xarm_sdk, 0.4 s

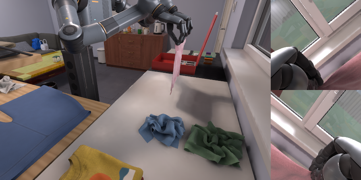R 622 -145 1079, 22 0 -97, 97 1 22, 0, tips 16 46 121, 24 55 124, 6 54 123, -13 50 121. L 623 102 1083, 22 -4 -97, -97 8 -22, 0, tips 13 -51 119, 24 -48 122, 6 -58 125, -13 -50 121. Base. Camera 717 -858 1199, -35 81 -47, 92 39 0
right.set_servo_cartesian([622.1, -144.9, 1079.3, 167.1, 0.1, 90.5])
right.set_gripper_position(0)
right.move_thumb(16.1, 46.2, 120.5)
right.move_index(24.2, 54.7, 123.5)
right.move_middle(5.6, 54.3, 123.4)
right.move_ring(-12.9, 50.5, 121.0)
left.set_servo_cartesian([622.9, 102.1, 1082.8, -167.2, -1.0, -95.0])
left.set_gripper_position(0)
left.move_thumb(13.3, -50.6, 118.9)
left.move_index(23.6, -48.0, 122.0)
left.move_middle(5.6, -58.3, 125.3)
left.move_ring(-12.8, -50.0, 121.1)
base.move(0.0, 0.0, 0.0)

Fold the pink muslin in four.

right.set_servo_cartesian([637.6, -144.5, 1054.7, 168.4, -0.1, 90.4])
right.move_thumb(21.8, 71.9, 106.2)
right.move_index(22.3, 37.6, 115.4)
right.move_middle(5.6, 46.1, 119.6)
right.move_ring(-13.0, 50.4, 121.0)
left.set_servo_cartesian([638.5, 102.1, 1058.0, -168.5, -0.8, -95.3])
left.move_thumb(21.3, -72.7, 105.8)
left.move_index(22.7, -34.8, 115.0)
left.move_middle(5.6, -46.4, 119.0)
left.move_ring(-12.9, -49.9, 121.1)
